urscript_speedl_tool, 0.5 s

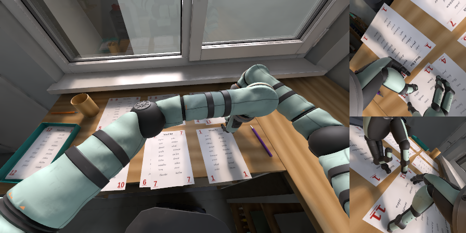R 197 448 340, -2 99 -15, -100 -3 -8, 81, tips 13 -22 96, 18 101 98, 3 101 98. L 189 413 279, -6 67 74, -6 -74 67, 17, tips 12 -19 105, 13 -60 105, 6 -37 62. Base. Head 6 36. Camera 453, -3 80 60, 100 3 0

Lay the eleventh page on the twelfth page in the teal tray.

speedl(in_tool([0.000, 0.005, 0.002, 0.04, 0.01, 0.01]), a=5) # right
rq_move(0) # right
set_thumb([0.000, 0.020, 0.009]) # right
set_index([0.000, -0.017, 0.008]) # right
set_middle([0.000, -0.008, 0.002]) # right
speedl(in_tool([0.000, 0.000, 0.000, 0.00, 0.00, 0.00]), a=5) # left
rq_move(202) # left
set_thumb([0.000, 0.000, 0.000]) # left
set_index([0.000, 0.000, 0.000]) # left
set_middle([0.000, 0.000, 0.000]) # left
set_base([0.000, 0.000, 0.000])
set_head([0.00, 0.00])
